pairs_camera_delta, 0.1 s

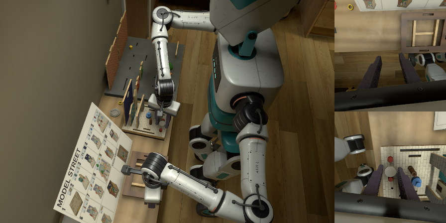R -23 54 1398, -6 57 82, -93 -33 16, 37. L -53 302 1068, -6 57 82, 3 -82 58, 45. Base. Camera 1207, 6 -57 -82

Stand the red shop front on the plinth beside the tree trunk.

R: position x=+0 y=-18 z=-23 rotation rx=-0.1 ry=+0.8 rz=+1.2 | L: position x=+0 y=+0 z=+0 | base forward=+0 left=+0 turn_left=+0.0
